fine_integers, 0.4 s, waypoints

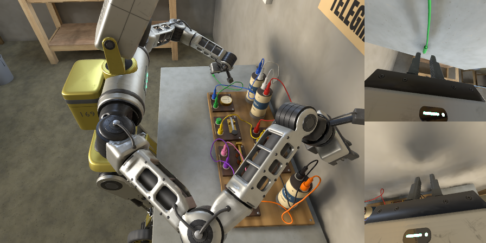R 614 -280 373, 82 0 -58, -1 -100 0, 24. L 424 471 52, -14 62 -77, -98 -21 0, 24. Base. Camera 209 -582 845, 1 66 -75, 100 -4 -2
61427,-28018,37263,27874,-94,14446,2364,42352,47107,5198,-20326,16422,7379,2446,0,0,0

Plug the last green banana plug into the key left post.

61433,-28008,37266,27872,-94,14445,2364,41827,50000,1437,-20345,16397,7381,2446,-11,2,0
